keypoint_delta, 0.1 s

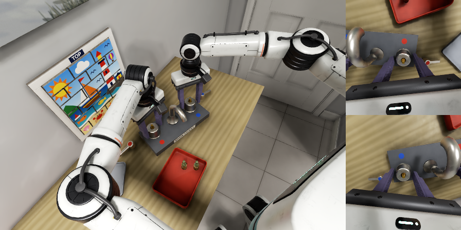R 34 596 498, 0 100 0, -92 0 -38, 62. L -113 595 376, 0 100 0, -62 0 -79, 62. Base. Camera 660, -5 81 59, 100 6 0

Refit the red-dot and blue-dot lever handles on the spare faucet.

R500494500 L500496500500500500500500500 B500500500
